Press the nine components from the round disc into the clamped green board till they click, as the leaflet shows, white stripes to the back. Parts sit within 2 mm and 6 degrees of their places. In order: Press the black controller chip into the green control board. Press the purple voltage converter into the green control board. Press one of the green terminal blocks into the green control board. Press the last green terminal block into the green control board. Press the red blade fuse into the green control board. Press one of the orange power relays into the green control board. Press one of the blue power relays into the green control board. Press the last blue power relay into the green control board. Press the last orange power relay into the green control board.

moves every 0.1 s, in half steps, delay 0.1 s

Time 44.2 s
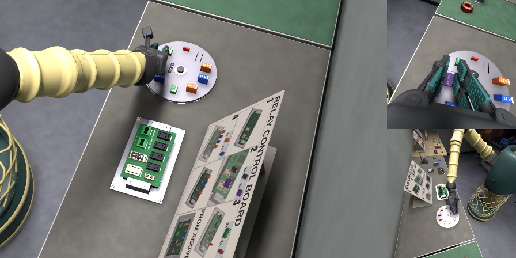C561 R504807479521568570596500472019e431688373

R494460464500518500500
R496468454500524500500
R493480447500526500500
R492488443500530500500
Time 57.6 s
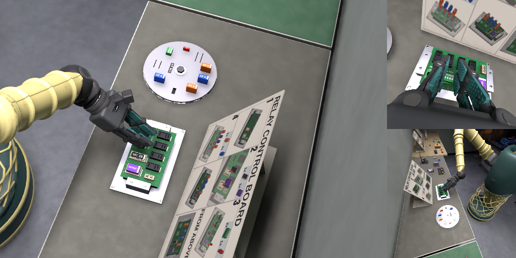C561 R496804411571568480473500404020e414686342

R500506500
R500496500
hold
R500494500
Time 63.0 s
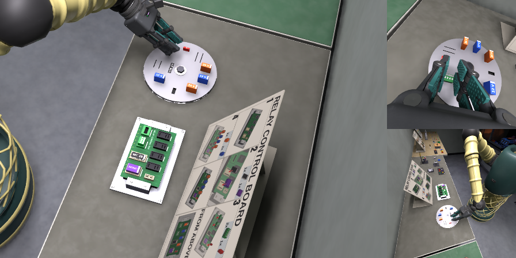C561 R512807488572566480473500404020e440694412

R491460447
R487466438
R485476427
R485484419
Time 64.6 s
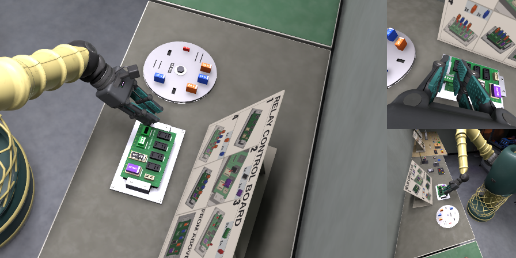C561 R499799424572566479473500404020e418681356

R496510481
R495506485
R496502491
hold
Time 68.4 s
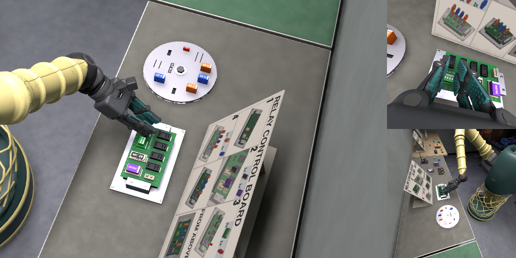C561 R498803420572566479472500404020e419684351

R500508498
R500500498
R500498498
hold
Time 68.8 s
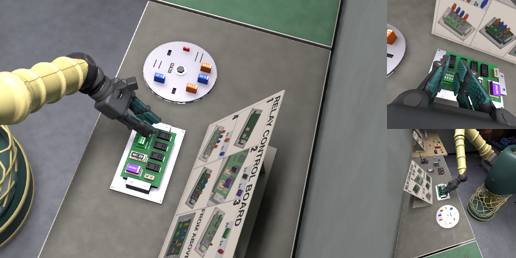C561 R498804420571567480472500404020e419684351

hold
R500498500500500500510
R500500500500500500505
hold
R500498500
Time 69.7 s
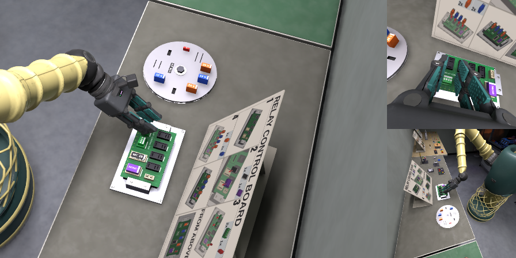C561 R498799420571567480472501404025e417683351

R519476553
R525480565
R529488576e529492574
R531496584500500498505
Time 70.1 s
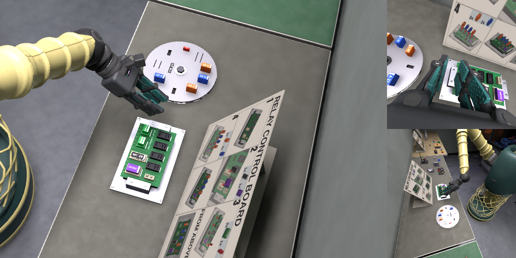C561 R503794432571567479472500404025e419680359

R533502593
R536506598
R538506600
R537506604
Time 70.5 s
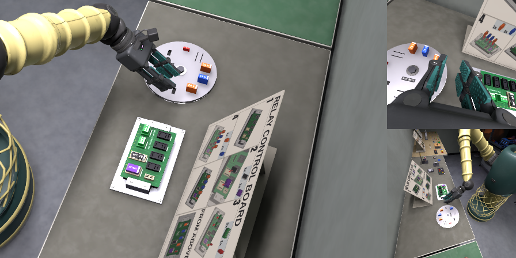C561 R511795453572567479472500404030e427681378

R535508602498500498500
R534508596
R531510584
R527514573
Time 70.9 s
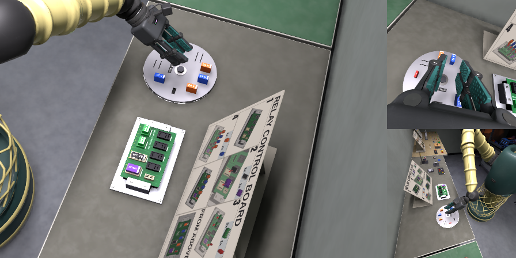C561 R519797474572566478471500404030e435686397

R522516560
R516518547
R513514536
R510514529
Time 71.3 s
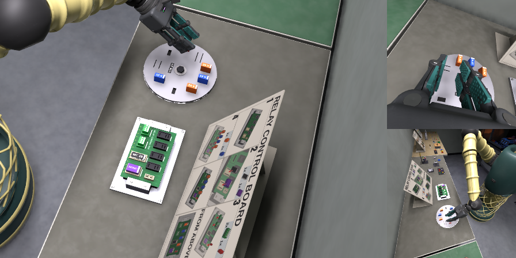C561 R523800487572566478471500404030e439693409

R507510522
R506508518
hold
hold
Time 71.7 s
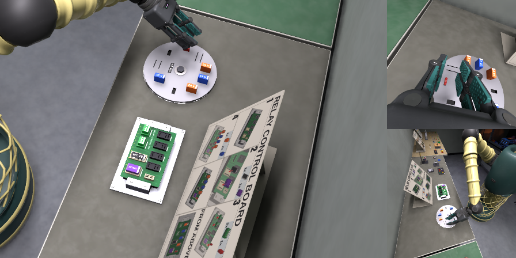C561 R525803491572566479472500404030e441696414

R500498500
hold
hold
hold
R498514500500500500489
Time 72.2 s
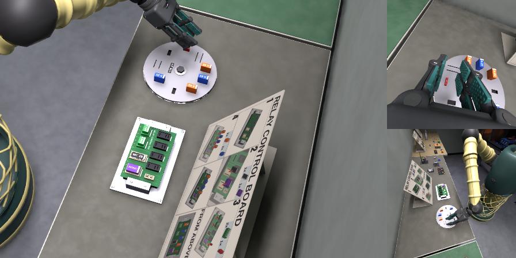C561 R525802491572566479472500404030e441696414

R498528500
R500530500e506512511
R500524500
R498516500
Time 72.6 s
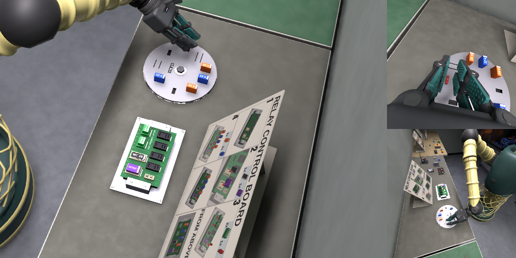C561 R525807491572566479472500404019e442698416

R500512500
hold
R500502500
R498500500500498500481
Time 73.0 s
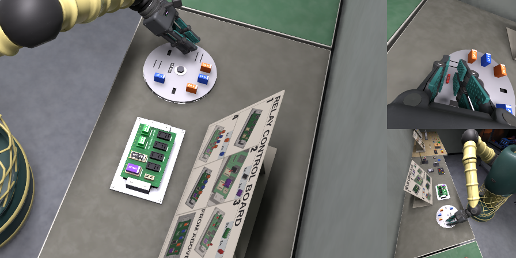C561 R525810491572566479472500404019e443700416

hold
hold
hold
hold
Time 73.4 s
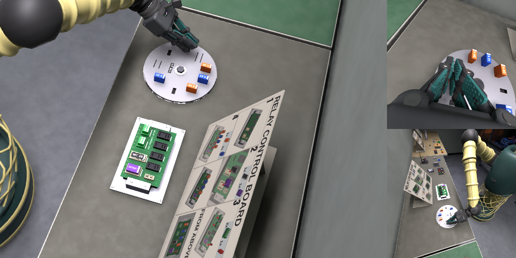C561 R525810491572566479473500404004e443699416

hold
R500488500
R498474498
R495462485
R493456468
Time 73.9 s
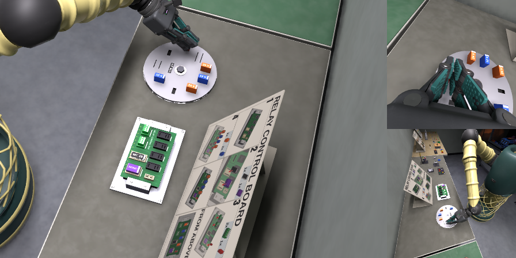C561 R525807491572566479473500404004e442698415

R492460453
R487468446
R487478440
R486486433
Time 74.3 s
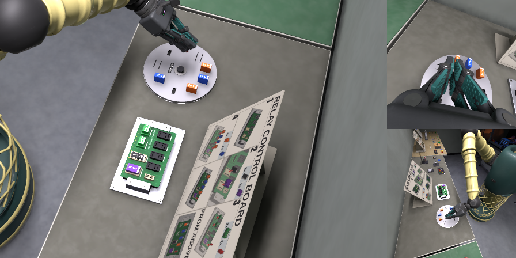C561 R523799482573566480473500404004e438691406

R486492425
R483496419
R479496409e474476433
R477496401e469476426
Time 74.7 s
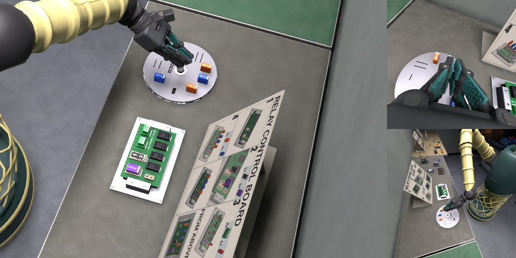C561 R519797466573566480473500404004e435687392

R475494396e467482415
R476496393
R476496393
R478494395
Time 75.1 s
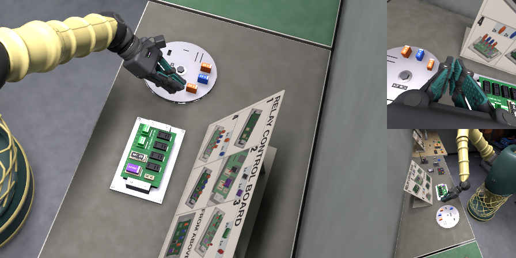C561 R514796443573566480473500404004e427682373

R477494397
R477494399
R478496403
R481496410
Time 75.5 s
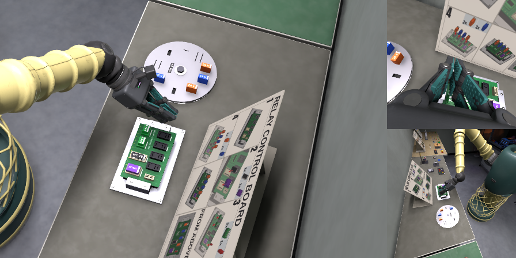C561 R509795420573566480473500404004e417682353

R483498419
R483498427498500500500e456500447
R486502433e461502455
R486508442e469510456
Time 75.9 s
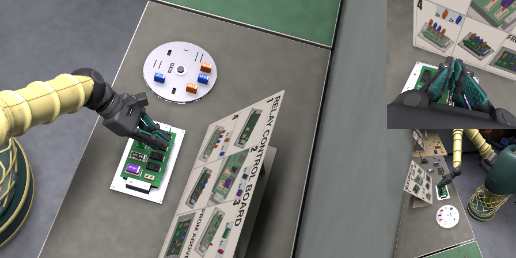C561 R505795402573566480473500404004e407683337

R490512453e479514465
R493514466e488514473
R493516476
R494514480
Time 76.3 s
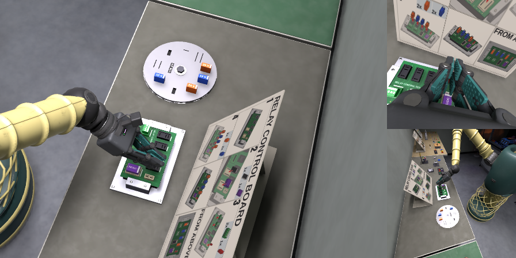C561 R502797391573566480473500404004e401685329

R496510483
R497506487
R499504494
hold
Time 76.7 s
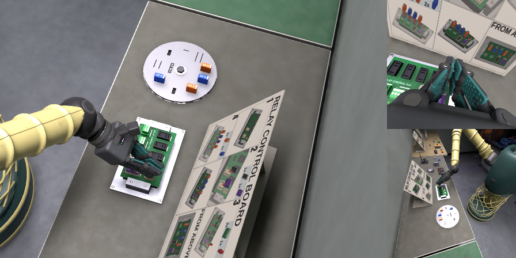C561 R501800387573566479473500404004e400687325

R500500500
hold
hold
R498500502
R498504502
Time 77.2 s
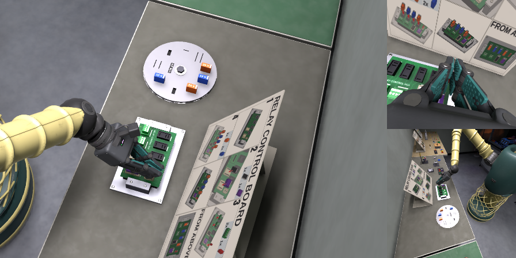C561 R501800387573566479473500404004e400688325

R498506500
R500508500
R500508500
R500508502
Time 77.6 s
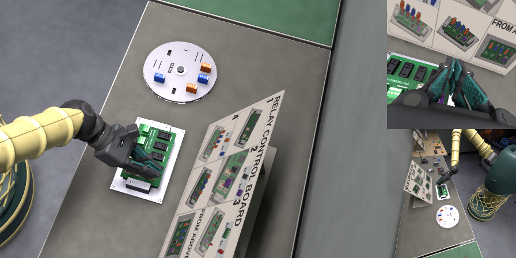C561 R501801387573566479473500404004e401688325

hold
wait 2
R500502498
R500500498
hold
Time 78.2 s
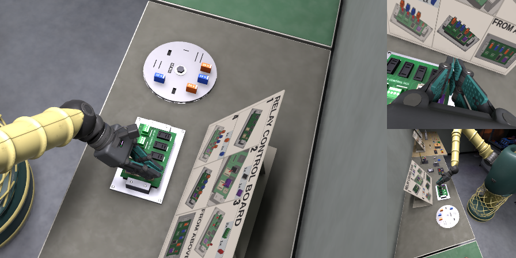C561 R501802387573565479473500404004e401689325

R502500500
R503500503
R501502504
hold
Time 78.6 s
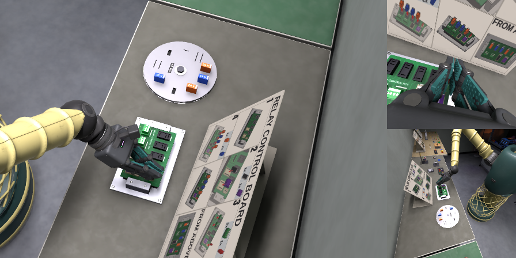C561 R501802387573566479473500404004e401689325

R497502503
R496500501
hold
R496498499
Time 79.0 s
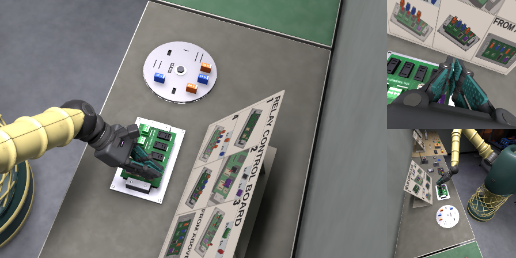C561 R501802387573565479473500404004e401689325

R497498497
R498500498
R500500498
R500502500
